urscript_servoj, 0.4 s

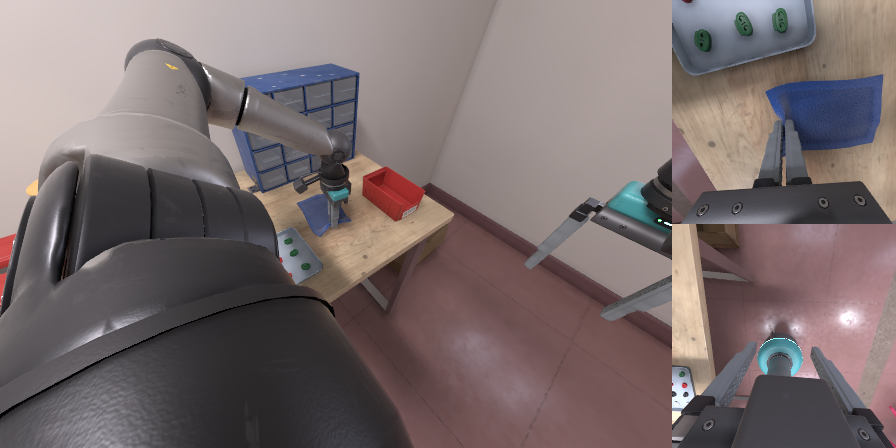R joints 94 18 -83 93 -86 98 -105, 401 5 988, 0 0 -100, 0 -100 0, 80. L joints -40 99 10 105 87 -59 12, 305 428 809, 1 4 -100, 15 99 5, 3. Torso joints 212. Camera 57 65 1262, 40 56 -72, 82 -58 0
servoj([1.6384, 0.3208, -1.4456, 1.6182, -1.4990, 1.7136, -1.8350]) # right
rq_move(0) # right
servoj([-0.6913, 1.7353, 0.1698, 1.8285, 1.5115, -1.0346, 0.2082]) # left
rq_move(244) # left
set_torso([0.212])

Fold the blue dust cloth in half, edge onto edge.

servoj([-0.4514, 1.6447, 0.1543, 1.6359, 1.6107, -1.2730, -0.0681]) # left
rq_move(255) # left
